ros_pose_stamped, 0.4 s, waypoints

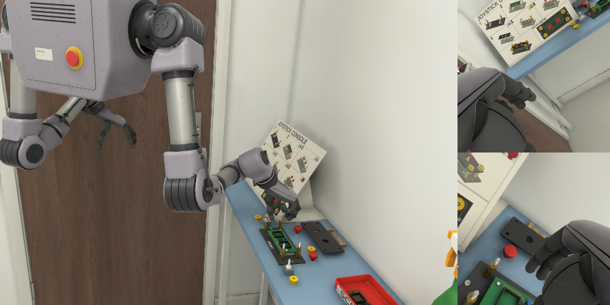R 354 -422 891, 3 0 -100, 60 -80 1, 38, tips 15 20 124, 23 73 126, 5 74 125, -11 40 66, -27 38 59. L 320 189 1018, 0 0 -100, -70 72 0, 96, tips 15 12 123, 26 -105 124, 5 -106 125, -16 -106 122, -40 -102 103. Base. Camera -721 -684 1484, 87 37 -34, 41 -91 6
right_pose: {position: {x: 0.3542, y: -0.4216, z: 0.8908}, orientation: {x: 0.948, y: 0.319, z: 0.012, w: 0.002}}
right_gripper: {position: 0.0385}
right_thumb: {thumb_x: 0.0152, thumb_y: 0.0200, thumb_z: 0.1244}
right_index: {index_x: 0.0228, index_y: 0.0733, index_z: 0.1258}
right_middle: {middle_x: 0.0050, middle_y: 0.0737, middle_z: 0.1252}
right_ring: {ring_x: -0.0113, ring_y: 0.0398, ring_z: 0.0659}
right_little: {little_x: -0.0270, little_y: 0.0376, little_z: 0.0595}
left_pose: {position: {x: 0.3197, y: 0.1893, z: 1.0184}, orientation: {x: 0.376, y: -0.927, z: 0.001, w: 0.001}}
left_gripper: {position: 0.0960}
left_thumb: {thumb_x: 0.0150, thumb_y: 0.0120, thumb_z: 0.1231}
left_index: {index_x: 0.0259, index_y: -0.1054, index_z: 0.1244}
left_middle: {middle_x: 0.0050, middle_y: -0.1062, middle_z: 0.1253}
left_ring: {ring_x: -0.0161, ring_y: -0.1064, ring_z: 0.1217}
left_little: {little_x: -0.0397, little_y: -0.1020, little_z: 0.1032}
base: {forward: 0.0000, left: 0.0000, turn_left: 0.000}

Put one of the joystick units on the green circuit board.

right_pose: {position: {x: 0.4240, y: -0.3654, z: 0.8828}, orientation: {x: 0.948, y: 0.318, z: 0.000, w: 0.001}}
right_gripper: {position: 0.0386}
right_thumb: {thumb_x: 0.0153, thumb_y: 0.0195, thumb_z: 0.1244}
right_index: {index_x: 0.0225, index_y: 0.0734, index_z: 0.1257}
right_middle: {middle_x: 0.0050, middle_y: 0.0744, middle_z: 0.1257}
right_ring: {ring_x: -0.0115, ring_y: 0.0398, ring_z: 0.0660}
right_little: {little_x: -0.0273, little_y: 0.0376, little_z: 0.0590}
left_pose: {position: {x: 0.3199, y: 0.1895, z: 1.0186}, orientation: {x: 0.376, y: -0.927, z: 0.002, w: 0.001}}
base: {forward: 0.0000, left: -0.0001, turn_left: 0.000}
